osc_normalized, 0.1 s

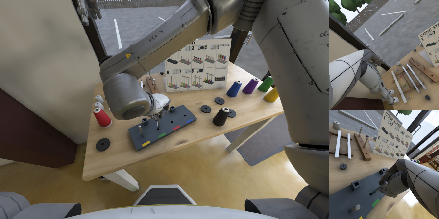R 417 24 117, 5 -3 -100, 83 -55 6, 0, tips 17 41 134, 25 57 135, 6 58 135, -11 47 60. L 596 226 411, 0 -1 -100, -98 -18 0, 104, tips 9 10 133, 25 -112 135, 6 -113 135, -11 -113 131. Base. Camera 134 1 475, 67 -1 -74, -2 -100 0

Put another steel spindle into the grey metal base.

[0.000, 0.006, -0.010, 0.000, 0.000, 0.000, 1.00, 0.000, 0.000, 0.000, 0.000, 0.000, 0.000, 0.000, 0.000, 0.000, 0.000, 0.000, 0.000, 0.000, 0.000, 0.000, 0.000, 0.000, 0.000, -1.00, 0.000, 0.000, 0.000, 0.000, 0.000, 0.000, 0.000, 0.000, 0.000, 0.000, 0.000, 0.000, 0.000, 0.000, 0.000]
